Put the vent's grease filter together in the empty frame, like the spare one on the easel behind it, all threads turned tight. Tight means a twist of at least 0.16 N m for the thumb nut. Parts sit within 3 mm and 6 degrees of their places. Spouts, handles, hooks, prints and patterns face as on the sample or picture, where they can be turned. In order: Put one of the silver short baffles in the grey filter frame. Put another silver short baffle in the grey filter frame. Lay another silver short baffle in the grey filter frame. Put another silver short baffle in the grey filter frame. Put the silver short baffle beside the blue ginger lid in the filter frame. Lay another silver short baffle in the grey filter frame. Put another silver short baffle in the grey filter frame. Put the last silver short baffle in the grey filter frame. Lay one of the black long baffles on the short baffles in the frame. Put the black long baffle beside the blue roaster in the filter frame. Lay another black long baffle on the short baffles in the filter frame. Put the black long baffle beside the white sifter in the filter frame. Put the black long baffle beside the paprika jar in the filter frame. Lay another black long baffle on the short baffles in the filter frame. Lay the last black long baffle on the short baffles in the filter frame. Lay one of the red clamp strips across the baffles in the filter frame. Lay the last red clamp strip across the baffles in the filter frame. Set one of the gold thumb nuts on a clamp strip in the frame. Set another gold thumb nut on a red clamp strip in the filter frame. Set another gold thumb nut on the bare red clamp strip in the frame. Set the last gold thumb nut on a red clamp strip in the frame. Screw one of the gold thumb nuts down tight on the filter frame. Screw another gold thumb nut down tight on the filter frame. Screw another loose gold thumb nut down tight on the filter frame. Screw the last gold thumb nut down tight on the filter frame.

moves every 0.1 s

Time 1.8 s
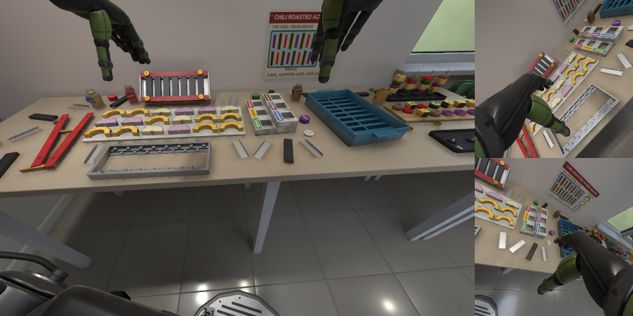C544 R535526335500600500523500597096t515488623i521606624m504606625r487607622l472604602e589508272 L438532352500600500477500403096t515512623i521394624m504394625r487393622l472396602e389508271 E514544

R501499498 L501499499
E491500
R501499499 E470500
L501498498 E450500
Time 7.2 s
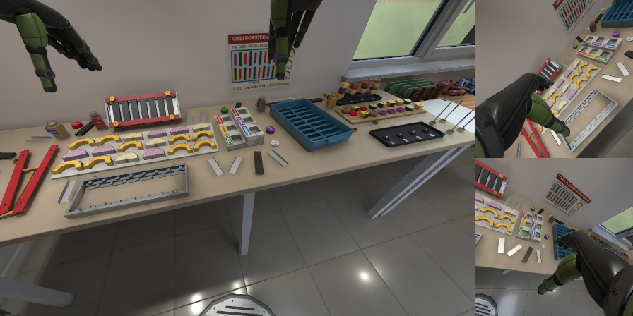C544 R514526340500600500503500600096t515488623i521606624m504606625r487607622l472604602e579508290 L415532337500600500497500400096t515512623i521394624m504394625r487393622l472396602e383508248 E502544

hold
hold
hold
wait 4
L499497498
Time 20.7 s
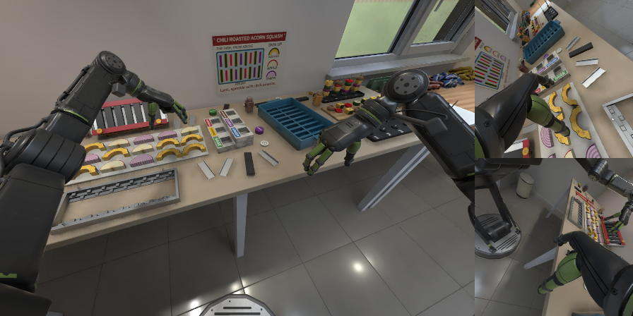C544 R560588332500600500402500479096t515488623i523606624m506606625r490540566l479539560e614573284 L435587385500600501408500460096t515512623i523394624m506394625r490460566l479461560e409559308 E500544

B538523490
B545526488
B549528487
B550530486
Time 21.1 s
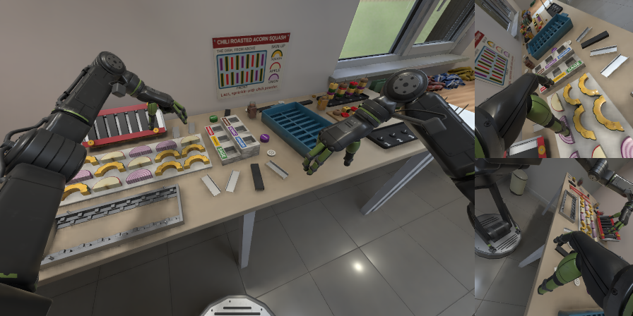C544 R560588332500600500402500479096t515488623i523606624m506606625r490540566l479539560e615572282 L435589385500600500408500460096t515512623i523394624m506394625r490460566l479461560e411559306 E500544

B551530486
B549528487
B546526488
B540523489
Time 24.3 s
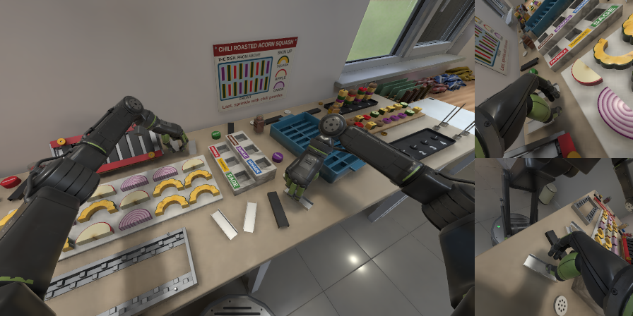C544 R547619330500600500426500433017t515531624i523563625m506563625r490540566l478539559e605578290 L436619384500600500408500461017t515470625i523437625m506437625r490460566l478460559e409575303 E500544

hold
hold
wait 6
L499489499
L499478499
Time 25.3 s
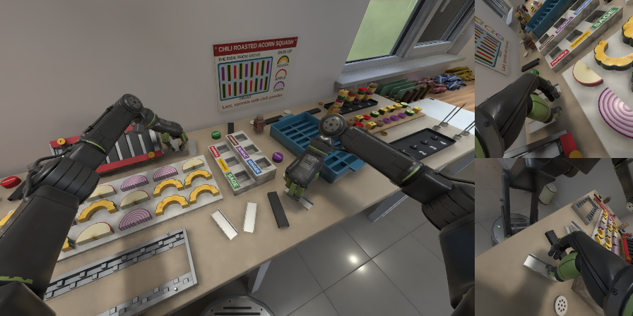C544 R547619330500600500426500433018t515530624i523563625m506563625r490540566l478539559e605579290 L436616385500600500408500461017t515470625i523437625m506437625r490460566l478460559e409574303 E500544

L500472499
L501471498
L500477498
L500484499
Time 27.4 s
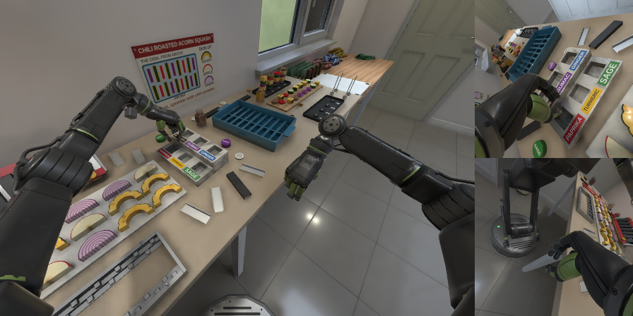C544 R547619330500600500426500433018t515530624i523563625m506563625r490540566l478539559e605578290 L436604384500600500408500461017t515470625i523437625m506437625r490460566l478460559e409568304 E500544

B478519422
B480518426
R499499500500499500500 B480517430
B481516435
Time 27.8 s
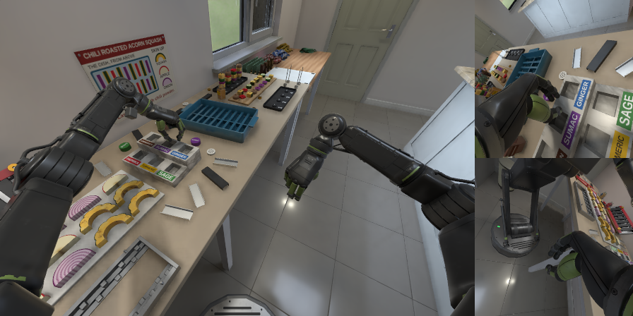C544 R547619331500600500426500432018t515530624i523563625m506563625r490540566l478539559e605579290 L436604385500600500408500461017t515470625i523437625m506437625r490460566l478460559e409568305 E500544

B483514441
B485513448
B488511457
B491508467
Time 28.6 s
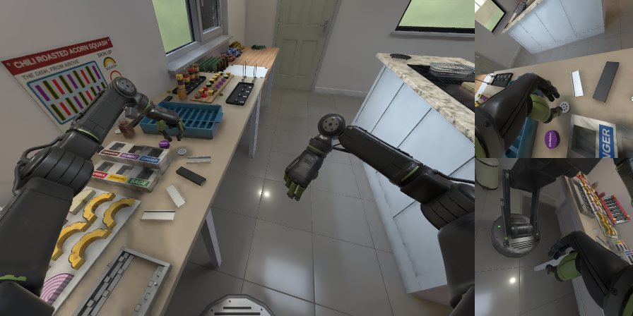C544 R547619331500600500426500432018t515530624i523563625m506563625r490540566l478539559e605579291 L436604385500600500408500461017t515470625i523437625m506437625r490460566l478460559e409568305 E500544

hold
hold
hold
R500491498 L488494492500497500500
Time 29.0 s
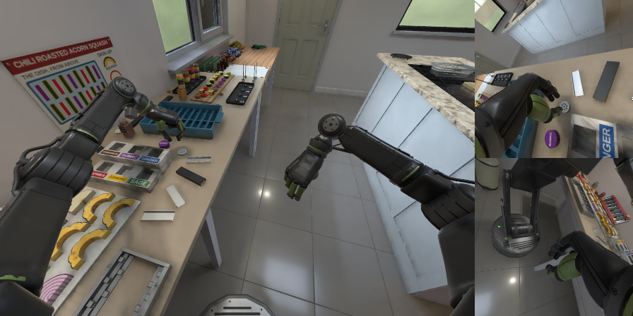C544 R547619330500600500426500432018t515530624i523563625m506563625r490540566l478539559e605578290 L436604384500600500408500461017t515470625i523437625m506437625r490460566l478460559e409568304 E500544

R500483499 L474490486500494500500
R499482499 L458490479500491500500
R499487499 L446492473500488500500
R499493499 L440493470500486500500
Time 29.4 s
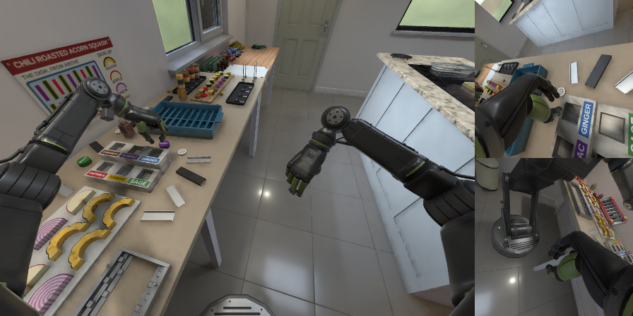C544 R547612330500600500426500432018t515530624i523563625m506563625r490540566l478539559e605576291 L419601376500600500414500449017t515470625i523437625m506437625r490460566l478460559e393571294 E500544

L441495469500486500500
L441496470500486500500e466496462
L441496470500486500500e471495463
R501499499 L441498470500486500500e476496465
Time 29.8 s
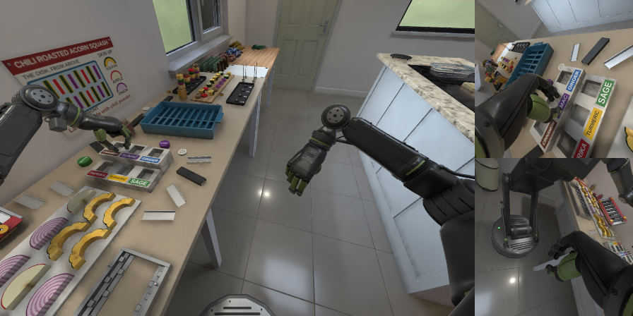C544 R547612331500600500426500432018t515530624i523563625m506563625r490540566l478539559e605576291 L392600363500600501427500431017t515470625i523437625m506437625r490460566l478460559e378571277 E500544

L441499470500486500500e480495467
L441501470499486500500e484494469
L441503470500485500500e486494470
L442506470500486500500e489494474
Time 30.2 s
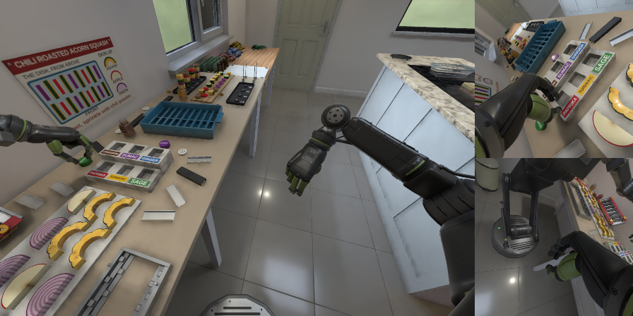C544 R547612331500600500426500432018t515530624i523563625m506563625r490540566l478539559e606576291 L366601351500600500444500417017t515470625i523437625m506437625r490460566l478460559e370568262 E500544

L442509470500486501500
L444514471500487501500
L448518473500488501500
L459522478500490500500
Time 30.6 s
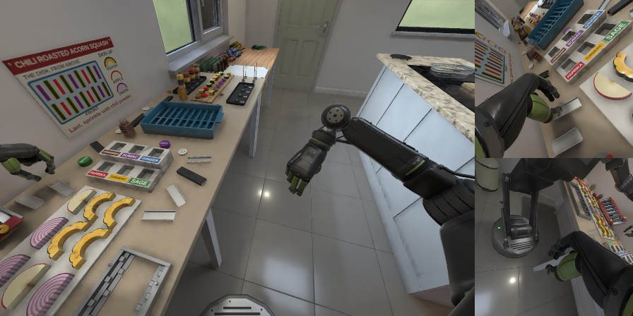C544 R547612331500600500426500432018t515530624i523563625m506563625r490540566l478539559e606576292 L341607339500600501462501407017t515470625i523437625m506437625r490460566l478460559e367566254 E500544

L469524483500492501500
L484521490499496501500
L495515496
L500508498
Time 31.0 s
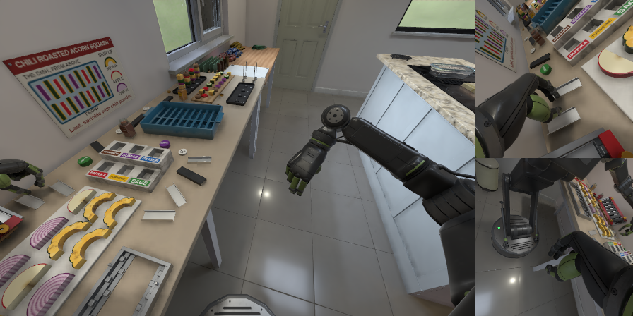C544 R547612331500600500426500432018t515530624i523563625m506563625r490540566l478539559e606576292 L332617334500600500469500405017t515470625i523437625m506437625r490460566l478460559e368569254 E500544

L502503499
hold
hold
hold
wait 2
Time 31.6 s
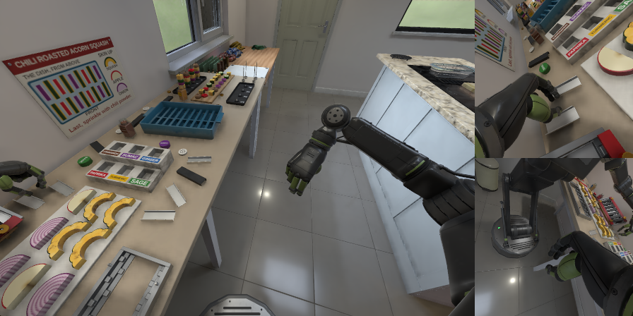C544 R547612331500600500426500432018t515530624i523563625m506563625r490540566l478539559e606576292 L332618334500600500469500405017t515470625i523437625m506437625r490460566l478460559e368569254 E500544

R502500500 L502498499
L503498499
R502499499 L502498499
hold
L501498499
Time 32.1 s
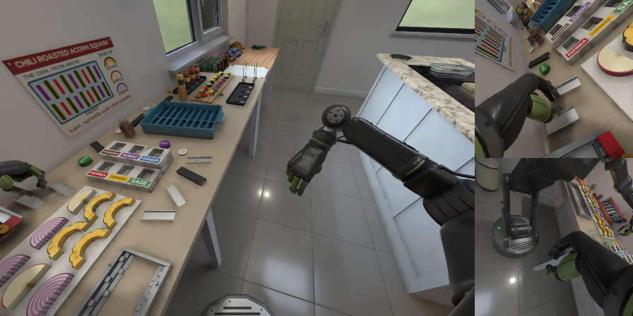C544 R548612331500600500426500432018t515530624i523563625m506563625r490540566l478539559e606576292 L332618334500600500469500405017t515470625i523437625m506437625r490460566l478460559e368569253 E500544

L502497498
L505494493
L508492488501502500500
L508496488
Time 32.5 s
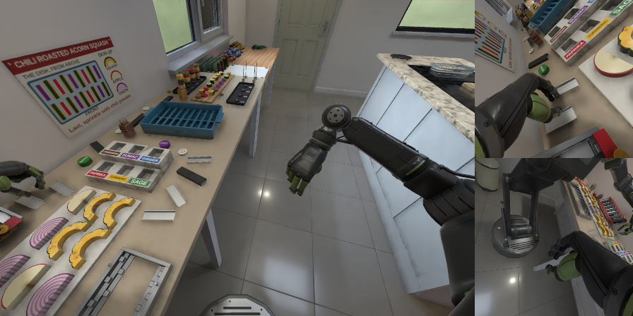C544 R548612331500600500426500432018t515530624i523563625m506563625r490540566l478539559e606576291 L334617332500600500468500405017t515470625i523437625m506437625r490460566l478460559e366567249 E500544

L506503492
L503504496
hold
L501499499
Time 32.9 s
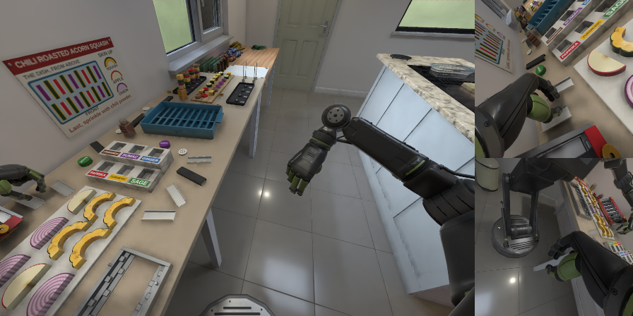C544 R548612331500600500426500432018t515530624i523563625m506563625r490540566l478539559e606576292 L335618330500600500467500406017t515470625i523437625m506437625r490460566l478460559e366566246 E500544

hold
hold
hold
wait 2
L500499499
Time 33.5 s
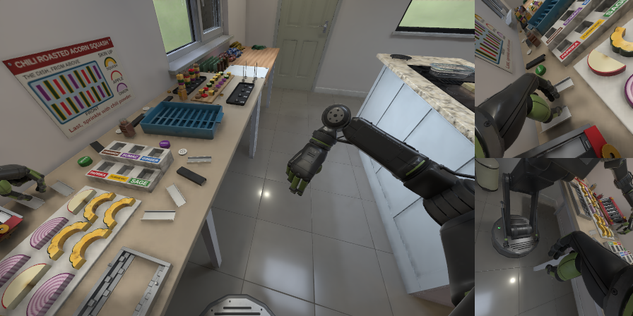C544 R548612331500600500426500432018t515530624i523563625m506563625r490540566l478539559e606576292 L335618330500600500467500406017t515470625i523437625m506437625r490460566l478460559e366565246 E500544

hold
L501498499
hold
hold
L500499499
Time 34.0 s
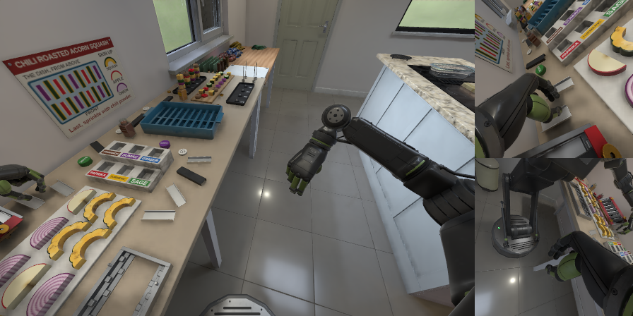C544 R548612331500600500426500432018t515530624i523563625m506563625r490540566l478539559e606576292 L335618330500600500467500406017t515470625i523437625m506437625r490460566l478460559e366566246 E500544

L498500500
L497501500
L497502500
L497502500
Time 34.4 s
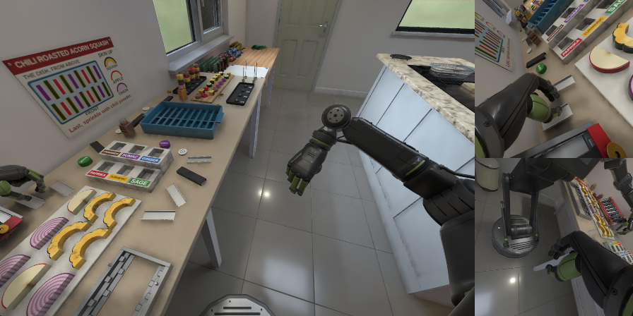C544 R548612331500600500426500432018t515530624i523563625m506563625r490540566l478539559e606576292 L333619330500600500467500406017t515470625i523437625m506437625r490460566l478460559e366567248 E500544

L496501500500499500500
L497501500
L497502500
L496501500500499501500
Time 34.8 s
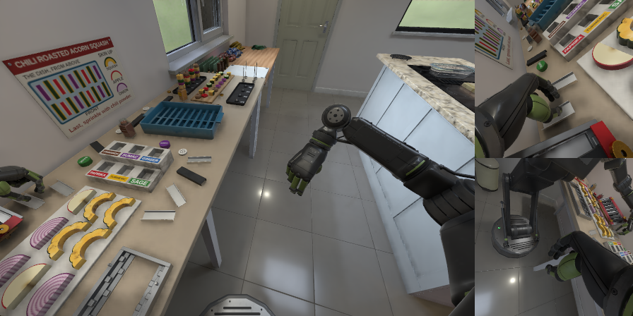C544 R548612331500600500426500432018t515530624i523563625m506563625r490540566l478539559e606576292 L331621331500600500468500405017t515470625i523437625m506437625r490460566l478460559e367569251 E500544

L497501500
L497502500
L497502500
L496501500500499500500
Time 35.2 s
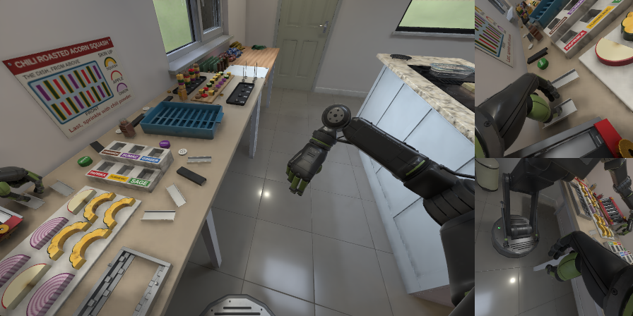C544 R548612331500600500426500432018t515530624i523563625m506563625r490540566l478539559e606576292 L329622331500600500469500405017t515470625i523437625m506437625r490460566l478460559e368570253 E500544

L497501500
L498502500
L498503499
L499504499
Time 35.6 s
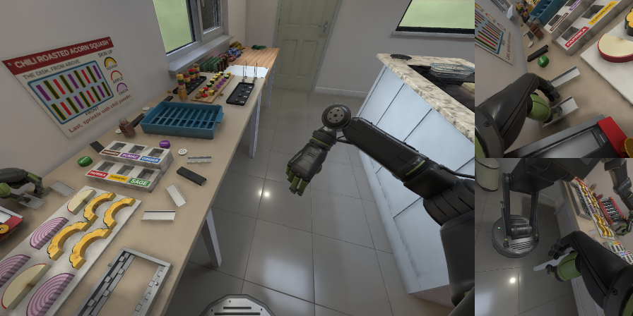C544 R548612331500600500426500432018t515530624i523563625m506563625r490540566l478539559e606576292 L328624332500600500469500405017t515470625i523437625m506437625r490460566l478460559e369571256 E500544

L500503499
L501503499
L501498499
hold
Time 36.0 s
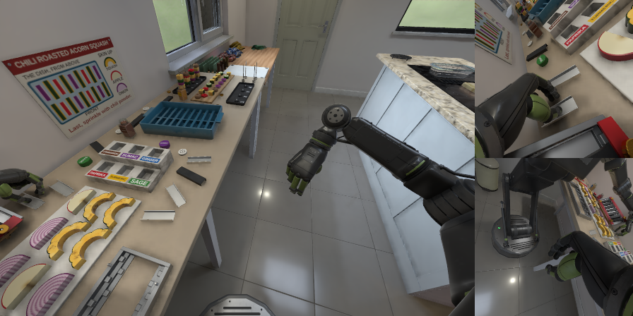C544 R548612331500600500426500432018t515530624i523563625m506563625r490540566l478539559e606576292 L327624332500600500469500405017t515470625i523437625m506437625r490460566l478460559e369572257 E500544

hold
hold
hold
hold
L502497496500499500500t500494500i500504500m500504500
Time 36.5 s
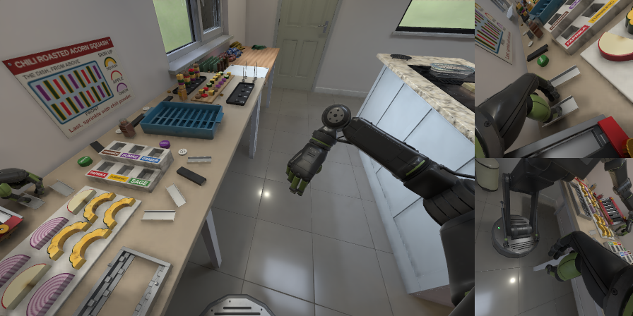C544 R548612331500600500426500432018t515530624i523563625m506563625r490540566l478539559e606576291 L327624332500600500469500405017t515470625i523437625m506437625r490460566l478460559e369572257 E500544

L504496494t500493500
Lt500494500i500505500m500505500
L503498497t500494500i500505500m500505500
Lt500495500i500505500m500505500
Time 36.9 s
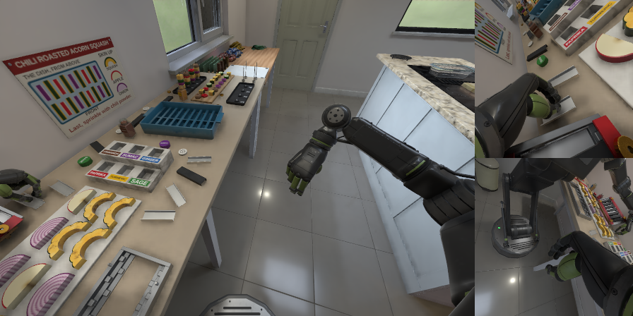C544 R548612331500600500426500432018t515530624i523563625m506563625r490540566l478539559e606576292 L328624331500600500470500405002t515461625i523444626m506444625r490460566l478460559e368571253 E500544

Lt500494500i500505500m500505500
Li500505500m500505500
Lt500496498i500502499m500501499
Lt501491496i499504498m500503498r500500498l501500498
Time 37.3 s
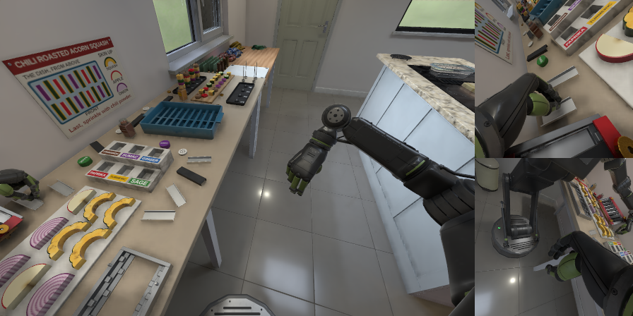C544 R548612331500600500426500432018t515530624i523563625m506563625r490540566l478539559e606576292 L328624331500600500470500405000t515457624i524448625m506447625r490460566l478460559e368571253 E500544

Lt501491497r500500497
Lt500496499i500502500m500502500r500500497l501500497
Lr500500497
Lr500499498l500500498
Li499502499r500499498
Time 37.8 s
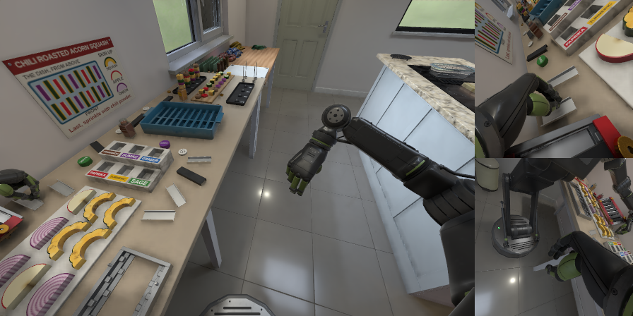C544 R548612331500600500426500432018t515530624i523563625m506563625r490540566l478539559e606576292 L328624331500600500470500405000t515456624i524448626m506448625r490459561l479460556e368571253 E500544

hold
hold
hold
L502498499
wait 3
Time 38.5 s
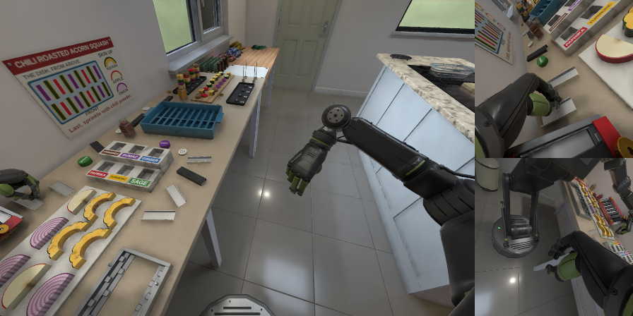C544 R548612331500600500426500432018t515530624i523563625m506563625r490540566l478539559e606576292 L329624331500600500470500405000t515456624i524448625m506448625r490459561l479460555e368571253 E500544

L501497498t500497499i500501499m500501499
Lt500504500i500496500m500496500r500500502l500500502
L501497499t500511500i501491500m500491500r500501505l500501503
Lt500513500i501490500m500490500
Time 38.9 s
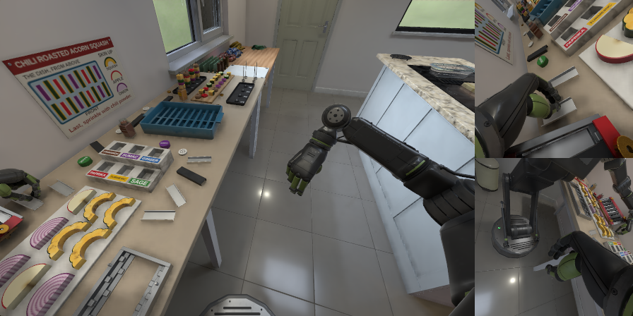C544 R548612331500600500426500432018t515530624i523563625m506563625r490540566l478539559e606576292 L328623330500600500470500405006t515463624i524442625m506441625r491460564l479461558e368570253 E500544

Li500493500l500500502
L501495499
L501486499l500500501
L501475499
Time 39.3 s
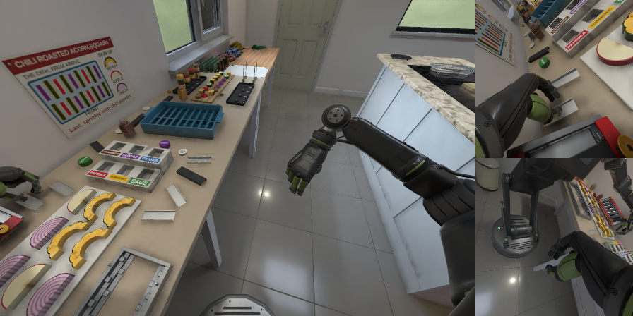C544 R548612331500600500426500432018t515530624i523563625m506563625r490540566l478539559e606576291 L328619331500600500470500405018t515470624i524437625m506437625r490460565l478461559e368570253 E500544

L501460499r500500501
L498451500
L489466500500499500500
L484490500499499500500
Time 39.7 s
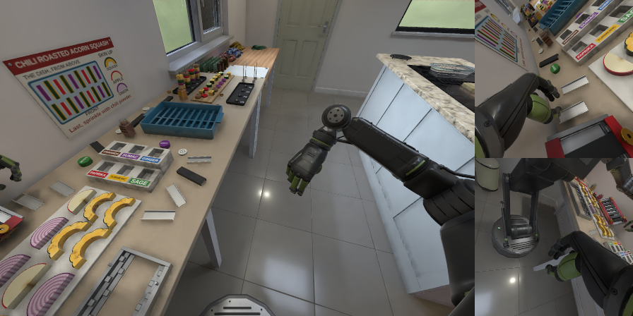C544 R548612331500600500426500432018t515530624i523563625m506563625r490540566l478539559e605576292 L324604331500600500471500404018t515470624i524437625m506437625r490460566l478461559e368565257 E500544

L490512500
L497525499
L500523497
L501514497
